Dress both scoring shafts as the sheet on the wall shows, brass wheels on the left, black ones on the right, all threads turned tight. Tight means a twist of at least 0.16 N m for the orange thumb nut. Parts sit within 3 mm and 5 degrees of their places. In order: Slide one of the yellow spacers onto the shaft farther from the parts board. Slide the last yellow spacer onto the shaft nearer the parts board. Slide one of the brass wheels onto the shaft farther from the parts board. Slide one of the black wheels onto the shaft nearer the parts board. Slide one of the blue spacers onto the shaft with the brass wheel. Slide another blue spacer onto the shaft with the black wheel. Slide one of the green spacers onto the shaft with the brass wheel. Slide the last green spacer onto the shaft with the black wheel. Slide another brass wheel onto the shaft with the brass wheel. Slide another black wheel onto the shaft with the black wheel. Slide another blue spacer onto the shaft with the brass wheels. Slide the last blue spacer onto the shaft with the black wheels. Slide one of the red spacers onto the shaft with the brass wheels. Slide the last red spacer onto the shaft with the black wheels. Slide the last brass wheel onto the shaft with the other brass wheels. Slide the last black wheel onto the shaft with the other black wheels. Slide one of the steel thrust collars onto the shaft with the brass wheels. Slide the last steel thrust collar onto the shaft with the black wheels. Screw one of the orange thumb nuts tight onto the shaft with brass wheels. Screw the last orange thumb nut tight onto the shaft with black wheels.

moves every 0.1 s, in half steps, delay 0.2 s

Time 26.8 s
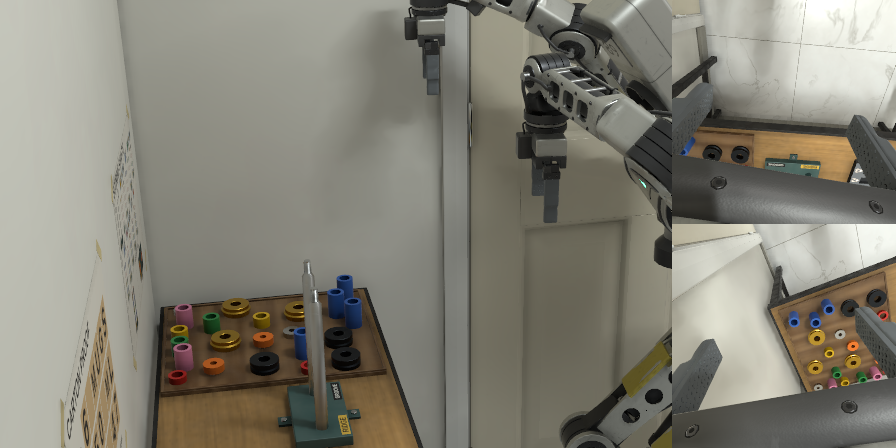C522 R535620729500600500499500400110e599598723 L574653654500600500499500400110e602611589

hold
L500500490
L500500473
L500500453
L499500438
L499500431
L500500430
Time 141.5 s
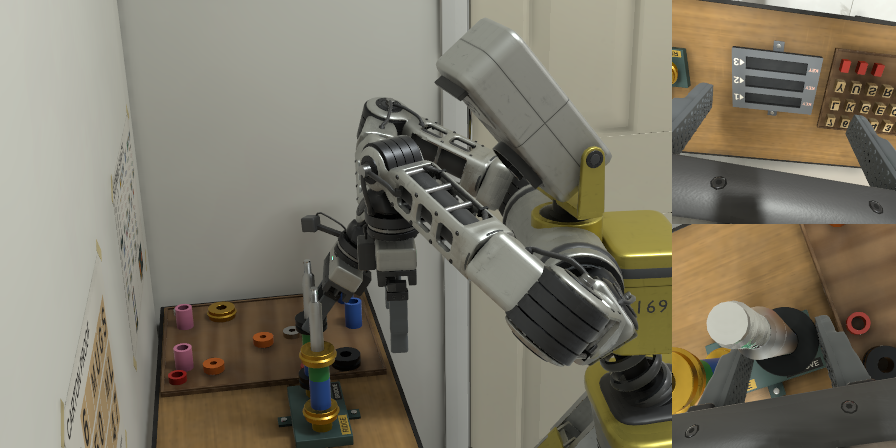C522 R478693640444583500500500600051e512632710 L511653555500600500502500400110e551622500

R500500500500500500511
hold
hold
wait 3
R517492500500500493500
R536482501501500484500
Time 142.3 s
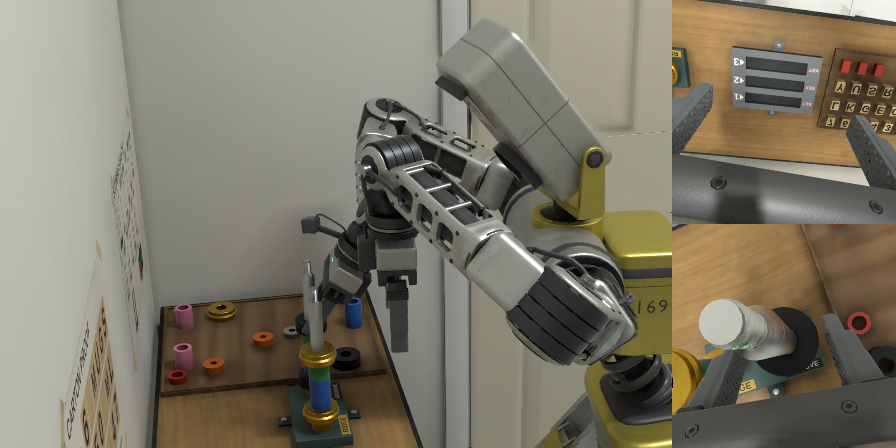C522 R478693640444583500500500600062e512633710 L511653555500600500502500400110e551622500

R557472503501502474500
R569470506499504466482
R554482519499514468500
R531500534498526474500
R512514546497534480500
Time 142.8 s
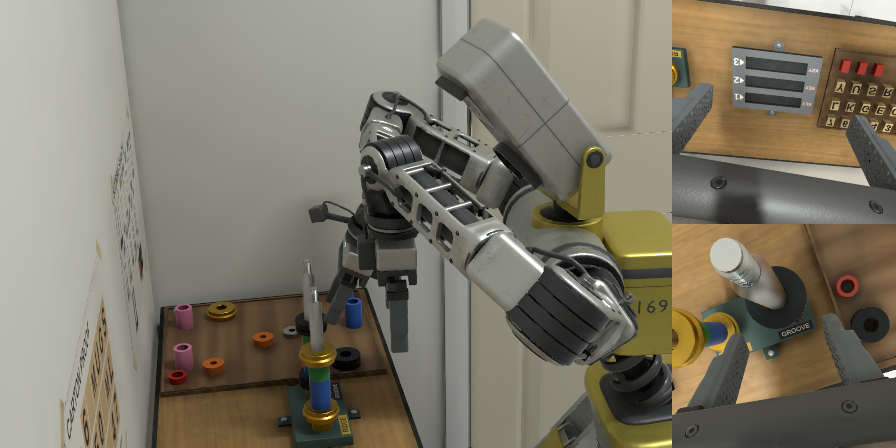C522 R489688640460591501502500600054e515630712 L511653555500600500502500400110e551622500

R501522552498536484500e517512530
R496524555499536488500e521512534
R494524559497538492500e525518536
R497528567499538498500e531520542
R501528574504538505500
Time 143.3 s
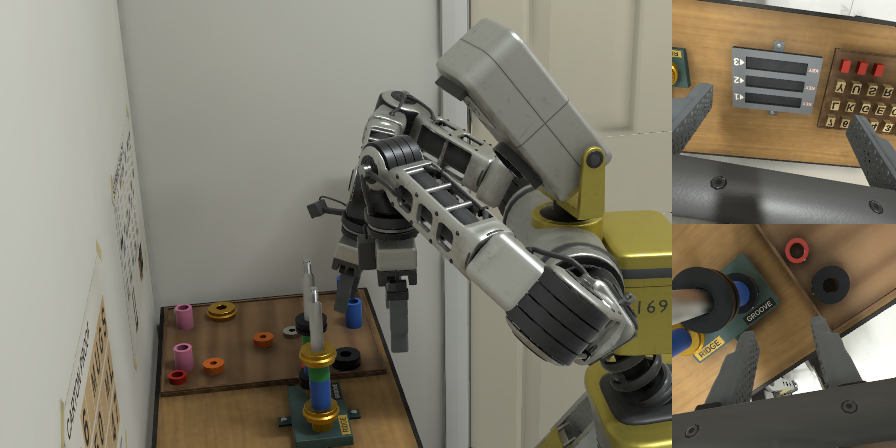C522 R492691652478597507531500595044e519632719 L511653555500600500502500400110e551622500

R501526579508536511500
R504528582511534514500
R505528584514532515500
R505526584515532516500
R504526582516532515500
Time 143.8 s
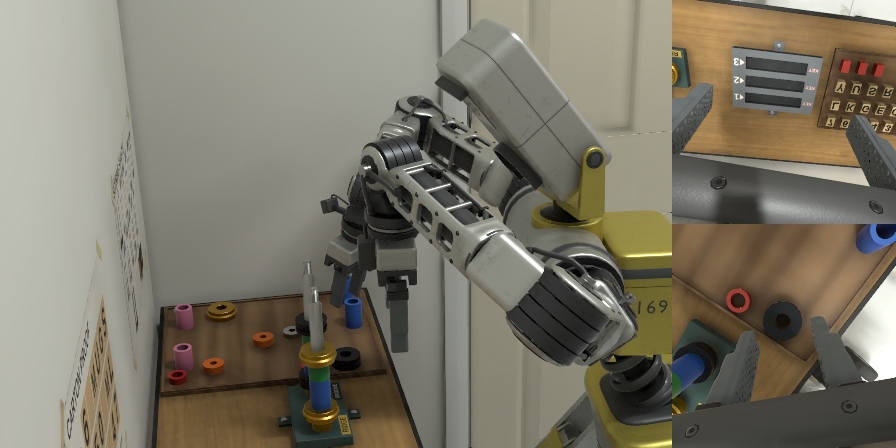C522 R492699673476595518562500579044e529638730 L511653555500600500502500400110e551622500

R507526582517532512500e531516522
R507526582517534512500
R504524579517532512500
R503522565514526509500
R503514548511518504500
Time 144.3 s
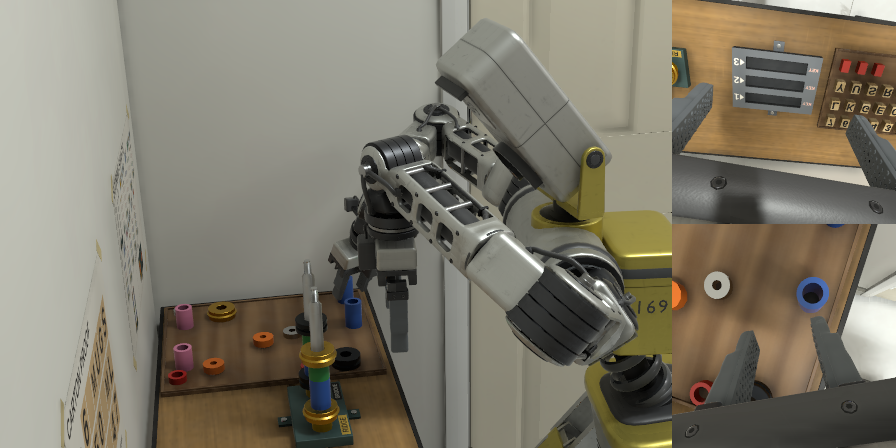C522 R494706696473588540583500556044e538644738 L511653555500600500502500400110e551622500

R502506523507510502500
R502502506
R500500500
hold
R500502500
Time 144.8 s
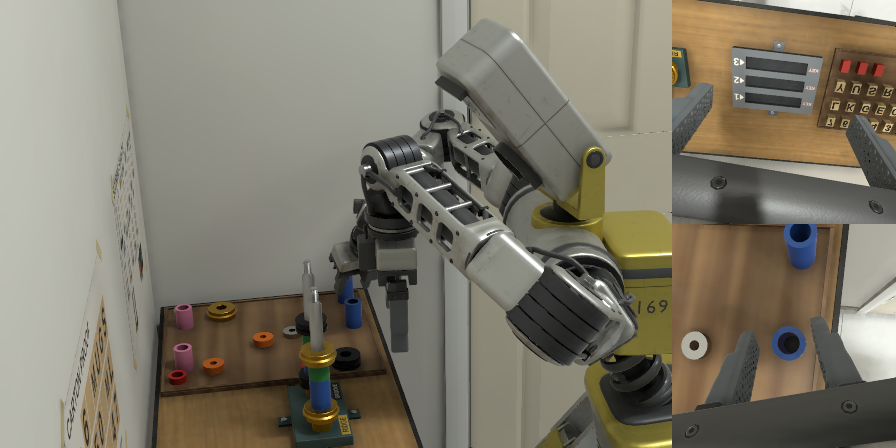C522 R494709706476583551590500543044e541648740 L511653555500600500502500400110e551622500

R499512498
R499526498
R500542500
R500550500
R500540500
R502524499
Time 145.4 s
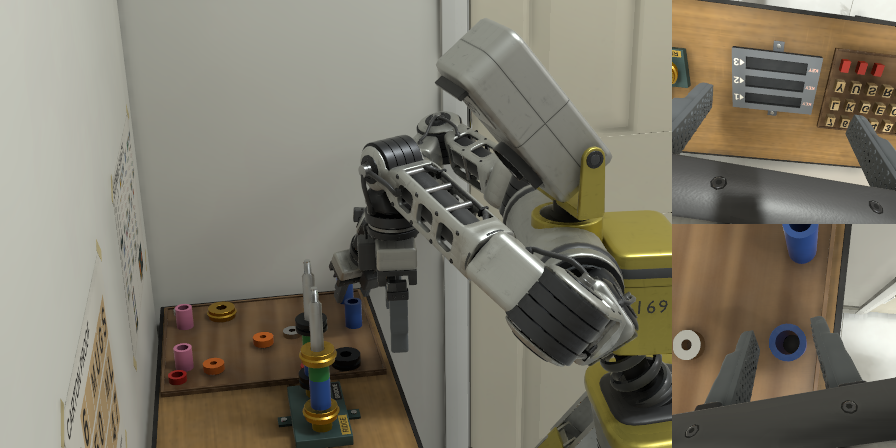C522 R494715706476583551590500543044e540649740 L511653555500600500502500400110e551622500

R502510499
hold
hold
R500500500499500498477
hold
